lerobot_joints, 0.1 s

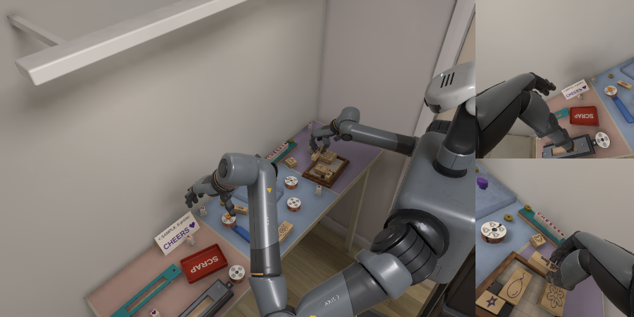R joints -12 45 1 119 32 -66 23, 496 -403 103, 0 0 -100, 100 -9 0, 14, tips 17 30 123, 25 61 125, 6 61 124, -14 43 56. L joints 36 56 -12 126 52 -101 45, 555 244 361, 0 0 -100, -100 0 0, 96, tips 17 13 122, 29 -106 123, 6 -107 125, -18 -107 121. Torso joints 720. Base. Camera 108 711 1077, 45 -61 -66, -84 -54 -8
{"right_j1.pos": -11.5, "right_j2.pos": 45.2, "right_j3.pos": 1.4, "right_j4.pos": 119.4, "right_j5.pos": 31.9, "right_j6.pos": -66.1, "right_j7.pos": 23.2, "right_grip.pos": 15, "right_thumb_x.pos": 17.0, "right_thumb_y.pos": 30.4, "right_thumb_z.pos": 123.3, "right_index_x.pos": 24.8, "right_index_y.pos": 61.3, "right_index_z.pos": 124.5, "right_middle_x.pos": 5.6, "right_middle_y.pos": 61.0, "right_middle_z.pos": 124.2, "right_ring_x.pos": -13.6, "right_ring_y.pos": 43.3, "right_ring_z.pos": 56.0, "left_j1.pos": 36.0, "left_j2.pos": 56.1, "left_j3.pos": -11.9, "left_j4.pos": 125.7, "left_j5.pos": 51.6, "left_j6.pos": -101.1, "left_j7.pos": 45.1, "left_grip.pos": 100, "left_thumb_x.pos": 16.8, "left_thumb_y.pos": 12.7, "left_thumb_z.pos": 122.0, "left_index_x.pos": 29.1, "left_index_y.pos": -106.0, "left_index_z.pos": 123.5, "left_middle_x.pos": 5.6, "left_middle_y.pos": -106.9, "left_middle_z.pos": 124.6, "left_ring_x.pos": -18.0, "left_ring_y.pos": -107.0, "left_ring_z.pos": 121.0, "t1.pos": 719.9, "forward.pos": 0.0, "left.pos": 0.0, "turn_left.pos": 0.0}

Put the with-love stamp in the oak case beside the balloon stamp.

{"right_j1.pos": -11.4, "right_j2.pos": 44.0, "right_j3.pos": -0.6, "right_j4.pos": 118.2, "right_j5.pos": 29.7, "right_j6.pos": -64.5, "right_j7.pos": 23.5, "right_grip.pos": 0, "right_thumb_x.pos": 17.7, "right_thumb_y.pos": 43.2, "right_thumb_z.pos": 119.5, "right_index_x.pos": 23.8, "right_index_y.pos": 55.3, "right_index_z.pos": 122.6, "right_middle_x.pos": 5.6, "right_middle_y.pos": 55.3, "right_middle_z.pos": 121.8, "right_ring_x.pos": -13.4, "right_ring_y.pos": 43.4, "right_ring_z.pos": 56.0, "left_j1.pos": 36.0, "left_j2.pos": 56.1, "left_j3.pos": -11.9, "left_j4.pos": 125.7, "left_j5.pos": 51.6, "left_j6.pos": -101.1, "left_j7.pos": 45.2, "left_grip.pos": 100, "left_thumb_x.pos": 16.8, "left_thumb_y.pos": 12.6, "left_thumb_z.pos": 122.0, "left_index_x.pos": 29.1, "left_index_y.pos": -106.0, "left_index_z.pos": 123.5, "left_middle_x.pos": 5.6, "left_middle_y.pos": -106.9, "left_middle_z.pos": 124.6, "left_ring_x.pos": -18.0, "left_ring_y.pos": -107.0, "left_ring_z.pos": 121.0, "t1.pos": 719.9, "forward.pos": 0.0, "left.pos": 0.0, "turn_left.pos": 0.0}
